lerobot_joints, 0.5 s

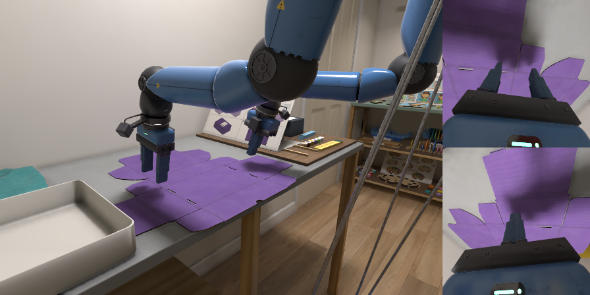R joints -16 -2 93 2 -73 -75, 469 -95 55, 28 11 -95, -96 0 -28, 0. L joints 2 9 81 0 -82 -92, 525 228 56, 15 1 -99, 99 0 15, 58. Torso joints 820. Base. Camera -54 569 311, 68 -68 -28, -71 -71 0
{"right_j1.pos": -16.4, "right_j2.pos": -2.3, "right_j3.pos": 93.1, "right_j4.pos": 1.7, "right_j5.pos": -73.5, "right_j6.pos": -74.8, "right_grip.pos": 0, "left_j1.pos": 1.5, "left_j2.pos": 9.1, "left_j3.pos": 81.3, "left_j4.pos": -0.1, "left_j5.pos": -81.6, "left_j6.pos": -91.6, "left_grip.pos": 61, "t1.pos": 820.2, "forward.pos": 0.0, "left.pos": 0.0, "turn_left.pos": 0.0}

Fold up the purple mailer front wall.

{"right_j1.pos": -28.7, "right_j2.pos": -15.5, "right_j3.pos": 103.8, "right_j4.pos": 6.5, "right_j5.pos": -64.8, "right_j6.pos": -65.2, "right_grip.pos": 0, "left_j1.pos": -11.3, "left_j2.pos": 12.4, "left_j3.pos": 77.4, "left_j4.pos": -0.1, "left_j5.pos": -89.4, "left_j6.pos": -78.7, "left_grip.pos": 100, "t1.pos": 820.2, "forward.pos": 0.0, "left.pos": 0.0, "turn_left.pos": 0.0}
